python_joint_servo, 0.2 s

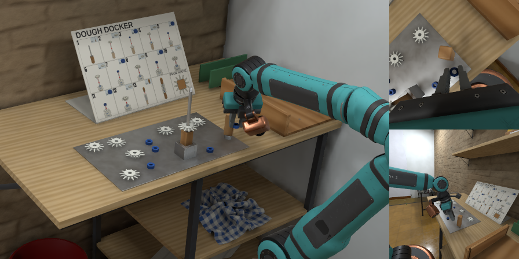R joints 1 -35 134 -13 60 -146, 385 -48 904, 35 -21 -91, -50 -87 0, 20. Camera -871 1191 1820, 67 -57 -48, -61 -79 8
arm.servo_j([0.011, -0.608, 2.345, -0.235, 1.046, -2.549])
arm.gripper.move(0.020)

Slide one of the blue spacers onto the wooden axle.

arm.servo_j([-0.054, -0.604, 2.236, -0.246, 1.164, -2.507])
arm.gripper.move(0.000)
